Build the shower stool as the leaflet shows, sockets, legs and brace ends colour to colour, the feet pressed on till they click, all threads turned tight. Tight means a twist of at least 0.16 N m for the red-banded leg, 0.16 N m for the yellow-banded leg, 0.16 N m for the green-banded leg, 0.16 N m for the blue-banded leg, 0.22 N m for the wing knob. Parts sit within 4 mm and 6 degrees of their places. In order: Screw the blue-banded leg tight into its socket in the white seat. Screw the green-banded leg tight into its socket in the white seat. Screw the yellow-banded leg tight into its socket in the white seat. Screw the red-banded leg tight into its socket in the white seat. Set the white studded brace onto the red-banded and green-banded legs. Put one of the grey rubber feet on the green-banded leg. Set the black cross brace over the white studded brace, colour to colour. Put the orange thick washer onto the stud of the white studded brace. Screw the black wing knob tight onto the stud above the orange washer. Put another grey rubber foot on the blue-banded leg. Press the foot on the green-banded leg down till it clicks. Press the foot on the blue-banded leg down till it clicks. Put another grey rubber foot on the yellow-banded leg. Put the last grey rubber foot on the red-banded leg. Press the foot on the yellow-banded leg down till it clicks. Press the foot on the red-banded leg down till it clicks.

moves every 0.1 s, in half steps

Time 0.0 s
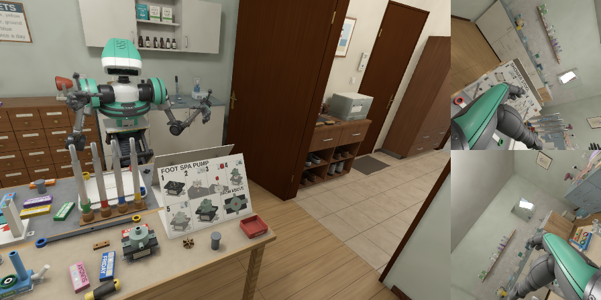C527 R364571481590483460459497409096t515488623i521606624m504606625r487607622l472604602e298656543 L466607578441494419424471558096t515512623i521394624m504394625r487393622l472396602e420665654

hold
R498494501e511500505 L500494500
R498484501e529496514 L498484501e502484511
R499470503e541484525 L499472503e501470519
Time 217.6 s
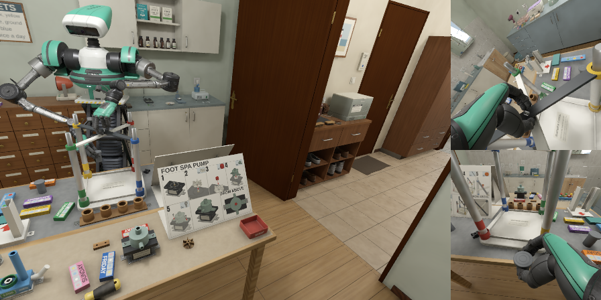C527 R325673543554582517529501404020t515527624i525562625m506563625r490543556l478542551e215597558 L368613496500600500532500595025t515474624i523434625m507433625r490458557l478459552e425568587

Lt500510500i500489500m499489500r500502506l500501503
Lt500508500i500491500m499492500r500501503l501502506
L499500503i500494500m499495500r500503504
L499482503t499500500i500497500r500501505l501501504
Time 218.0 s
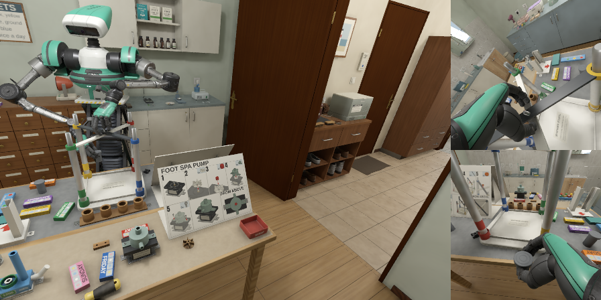C527 R325673543554582517529501404020t516527624i523562625m506562625r490543556l478542551e215597558 L368613496500600500532500595043t515482624i523424625m506424625r490459562l478461557e425568587

L500462500t500489499i500504500m500504500r500500503
L502446499499500498500t501479496i500511499m500510498r500499499l500499498
L500448500t503472492i499515497m500514496r500500497l501500497
L498466501t500505501i500499500m501500500r500500502l500500501
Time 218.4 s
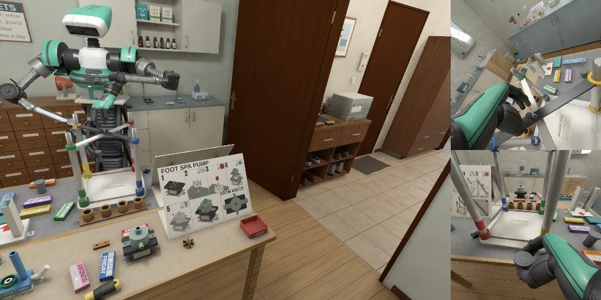C527 R325673543554582517529501404020t516527624i523562625m506562625r490543556l478542551e215597558 L368603496501600500532500595008t517458619i523436623m506435622r490460563l479461557e425565587

Rt501518495 Lt499517504m501495502r500500502l500500502
L500498500i501493502r500500502l500500502
Lr500500501
hold
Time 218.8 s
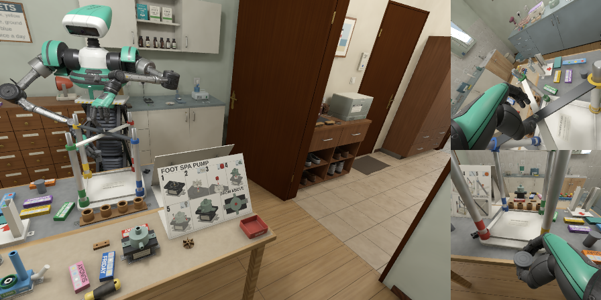C527 R325673542554582517529501404020t516527624i523562625m506562625r490543556l478542551e215597558 L368602496501600500532500595036t515478624i524428625m507428625r490460566l479461559e425565586

hold
Lt500501500i500498500
Lt500508502i499490502m499508496
Lt500520502i496479502m498524477
Lt500525500i493474499m499525462
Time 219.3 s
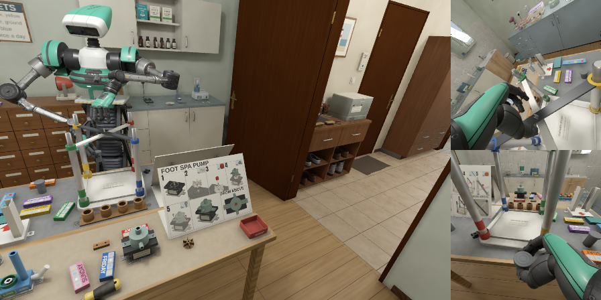C527 R325673543554582517529501404020t516527624i523562625m506562625r490543556l478542551e215597558 L368602496501600500532500595049t515493627i521410628m504447609r490460566l479461559e425565586

Lt500524497i493479496m502516460
Lm501505477
Rt500518495i499490497 Lm500501489
Lm500500495
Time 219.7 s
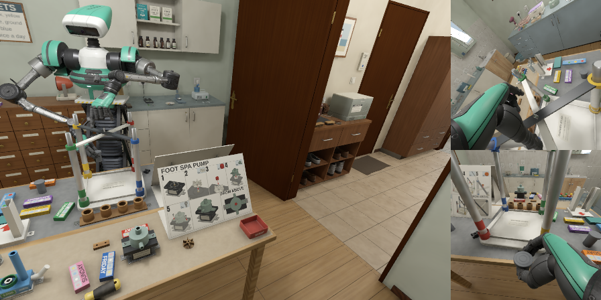C527 R325673543554582517529501404020t516527624i524562625m506562625r490543556l478542551e215597558 L368602496501600500532500595071t515511623i516395624m506457577r490460566l479461559e425565586

hold
L505500504494500499500t500490501i499505501
L517500510486502497500t500485501i499511501
L532502519476504497500t500486498i500512501
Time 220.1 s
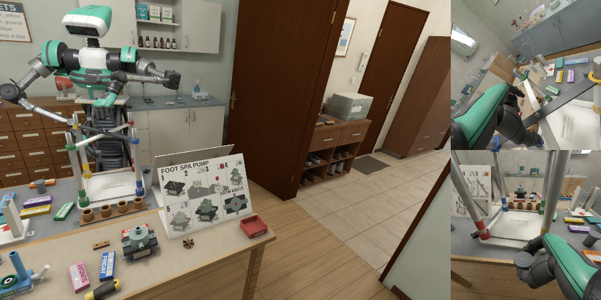C527 R325673542554582517529501404020t515527624i524561625m506562625r490543556l478542551e215597558 L369603497502600496532503595059t515502624i515401625m506456574r490460566l479461559e426565589

L544504526469508497500t500489492i500512494
L550508531469516494500t500488485i500512487
L554514534472522490500t501490486i501512484
L556522532476526485500t501493491i502510489
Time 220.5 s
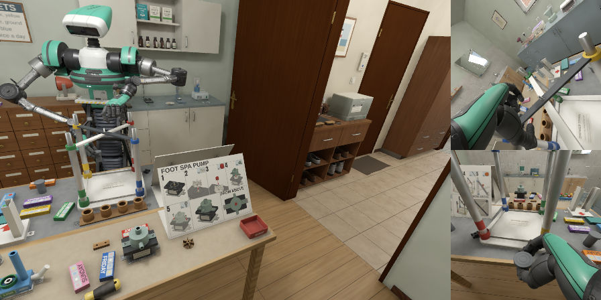C527 R325673543554582517529501404020t515527624i524561625m506562625r490543556l478542551e215597558 L380605503505596472544523587031t516485609i516421610m506456574r490460566l479461559e433563606

L556530532479526483500t501495496i501504495
L555536535482528481500i500503498
L555544538485528478500t500495499
L555552542489528476500t500499499i500501500
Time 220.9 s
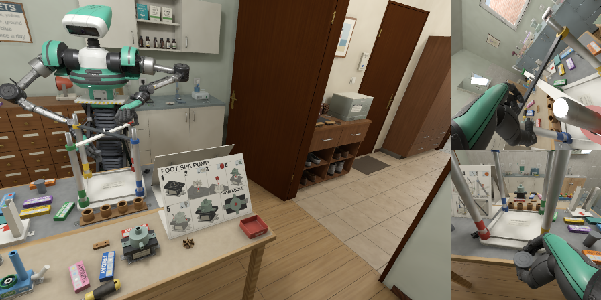C527 R325673542554582517529501404020t515527624i524561625m506562625r490543556l478542551e215597558 L390611508511591460561525575025t516480607i516425607m506456574r490460566l479461559e435558620

L556558547492528477500t500498499i500503499
L554564551495528475500t500501500i500500501
L553568554499528474500
L550572560504528473500
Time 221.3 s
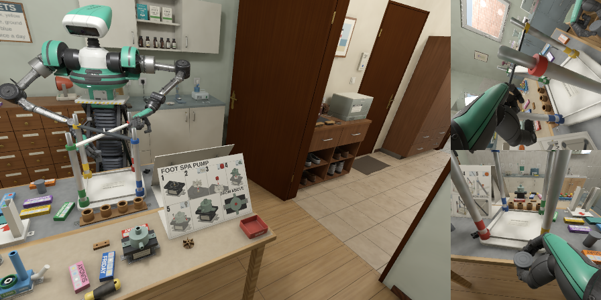C527 R325673543554582517529501404020t515527624i524561625m506562625r490543556l478542551e215597558 L403625520519587454580514558024t516480606i516426608m506456574r490460566l479461559e435554628

Rt502519495i498491497 L548574564508528473500t500501500
L545576566511528473500
L542576566513526477500
L540576570517526479500
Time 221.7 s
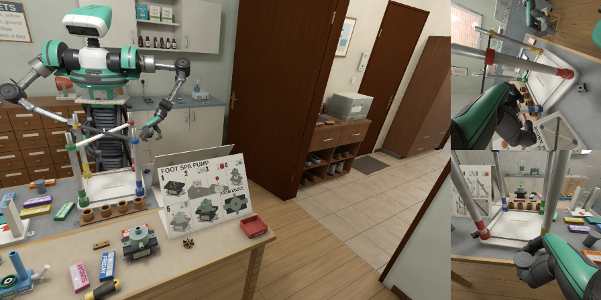C527 R325673543554582517529501404020t515527624i524561625m506562625r490543556l478542551e215597558 L412639532525586456589497545025t516481606i516426608m506456574r490460566l479461559e434553632

L535576570519526482500
L534574571522526485500
L533576570525526488500
L530574569527526489500
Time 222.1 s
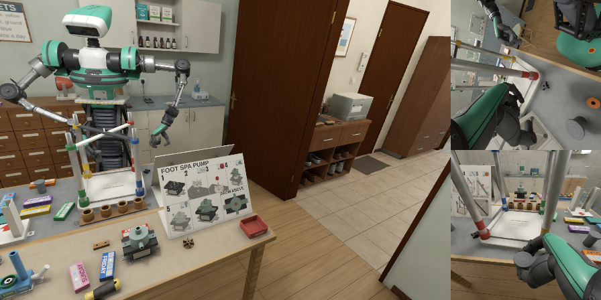C527 R325673543554582517529501404020t515527624i524561625m506562625r490543556l478542551e215597558 L420657549527590466595480523025t516481606i516426608m506456574r490460566l479461559e434554631

L526572567527526494500
L524568561528528498500
L523566555528528503500
L518562548527526508500
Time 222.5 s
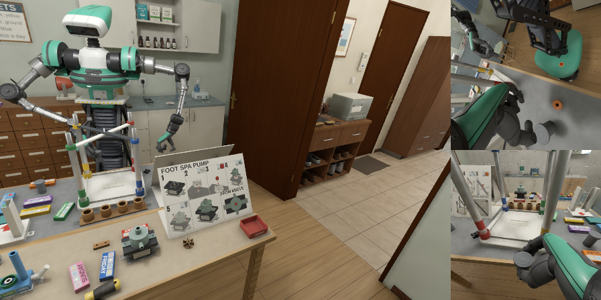C527 R325673543554582517529501404020t515527624i524561625m506562625r490543556l478542551e215597558 L424671561522595479597478500025t516481606i516426608m506456574r490460566l479461559e435560627

L514556539527526511500e495542457
L513552530526524514500e492546450
L510544518524522518500e488550443
L506538513522518519500
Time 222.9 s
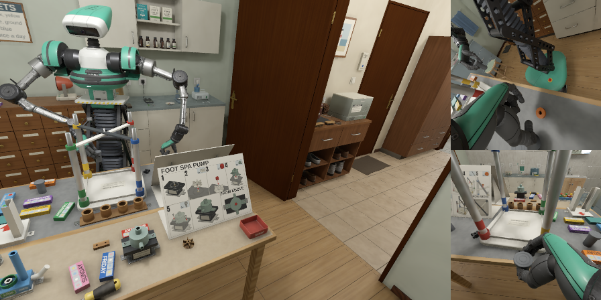C527 R325673543554582517529501404020t515527624i524561625m506562625r490543556l478542551e215597558 L426682568508599493598491480025t516481606i516426608m506456574r490460566l479461559e433569617

L504528507517516518500
L502518503513510513500
hold
L500500500
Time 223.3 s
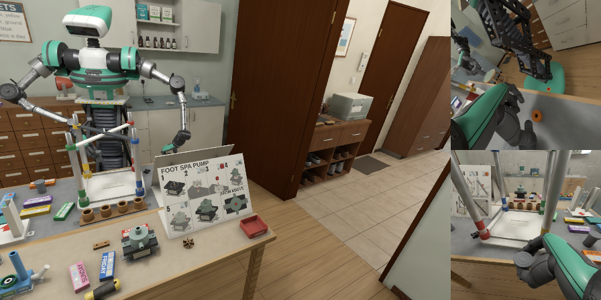C527 R325673542554582517529501404020t515527624i524561625m506562625r490543556l478542551e215597558 L426685568500600501597500474025t516481606i516426608m506456574r490460566l479461559e430576610

hold
hold
L500522500
L502542499497500499500
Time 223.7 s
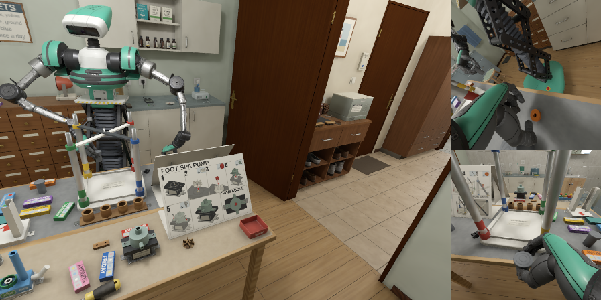C527 R325673543554582517529501404020t515527624i524561625m506562625r490543556l478542551e215597558 L427688569500600500597500474025t516481606i516426608m506456574r490460566l479461559e429577609

L500552500
L501548502
L500538500
L500526500
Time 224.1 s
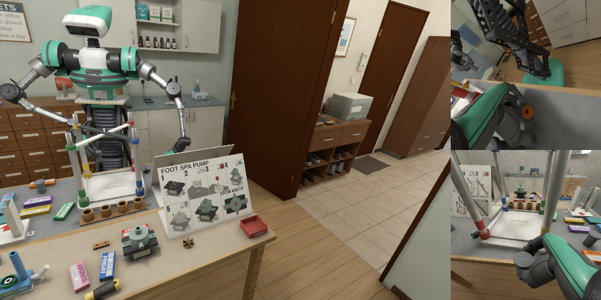C527 R325673543554582517529501404020t515527624i524561625m506562625r490543556l478542551e215597558 L427697568500600499597499474025t516481606i516426608m506456574r490460566l479461559e425585605

L500514500
hold
Li500499500
hold
Lt500498500i500503500
Lt500496500i500504500
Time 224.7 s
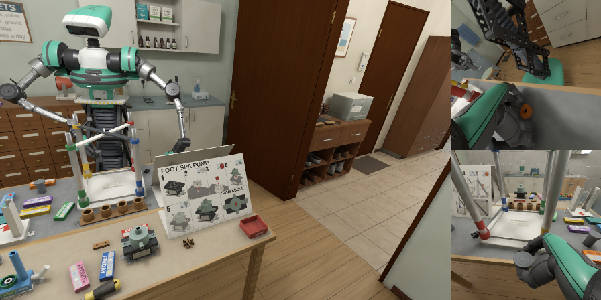C527 R325673543554582517529501404020t515527624i524561625m506562625r490543556l478542551e215597558 L427698568501600499597499474025t516481606i517426607m506456574r490460566l479461559e424587604

Li500504501
Li500504501
Lt501497500i501504501
Li501505500
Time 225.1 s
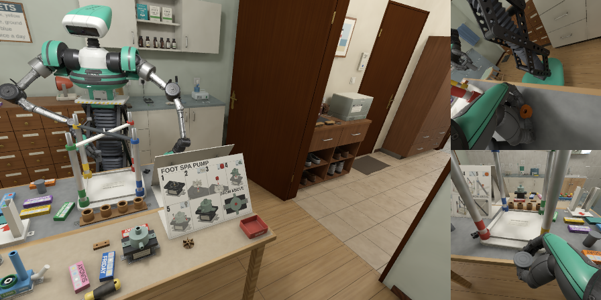C527 R325673543554582517529501404020t515527624i524561625m506562625r490543556l478542551e215597558 L427698568501600499597499474017t517476606i517431607m506456574r490460566l479461559e424586604

Lt501497500i501505500
Lt500497500i500504500
Lt500497500i500504501
Lt500500499i500501500
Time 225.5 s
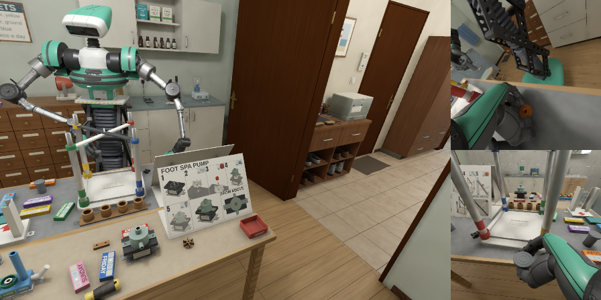C527 R325673543554582517529501404020t515527624i524561625m506562625r490543556l478542551e215597558 L427698568501600499597499474012t517473607i518436608m506456574r490460566l479461559e424586604

Lt500498499i500503499m500500498r500500498l500500498
Lt500495498i501505498m500500497r500500497l501500497
Rt503519495 L500500500m500500497r500500497
L500496500t500494498i501507498m500500497r500500497l501499497
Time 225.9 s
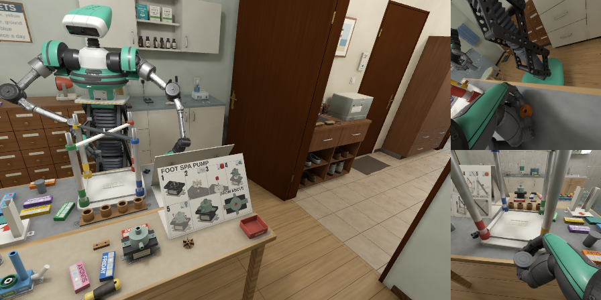C527 R325673543554582517529501404020t516527624i524562625m506562625r490543556l478542551e215597558 L427698568501600499597499474012t517472606i518435607m506456571r490460563l479461556e424586604

L502488499m500500497r500500497
L502476499m500500497r500500497l500500498
L500462500m500500497r500500497l500500498
L496442501496498498500
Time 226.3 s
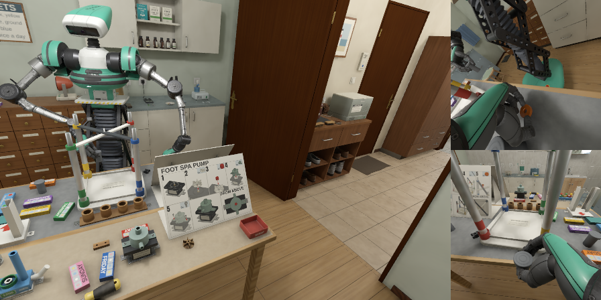C527 R325673542554582517529501404020t516527624i524562625m506562625r490543556l478542551e215597558 L427692568501600499597499474011t517472607i517435608m506456567r490460559l479460553e427583607

L491424501493498493500m500500497r500499498l500499498
L486420500484496484500
L476426497477492477500
L471426489473488475500t500495498m500499498r500499499l500499499
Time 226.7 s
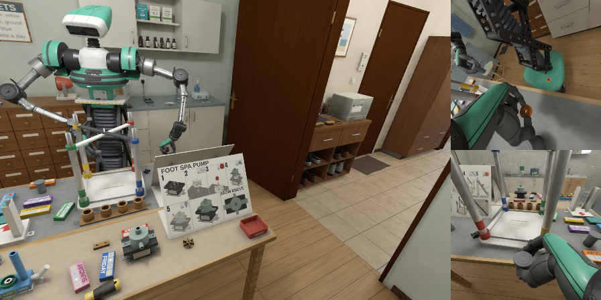C527 R325673543554582517529501404020t516527624i524562625m506562625r490543556l478542551e215597558 L424676567515598487596483480011t517472607i517435608m506456564r490459557l478459552e433567620

L467422476471486479500
L469416461467484484500
Rt500518495m499493497 L470414448466484489500r499499499
L475416435467482494500
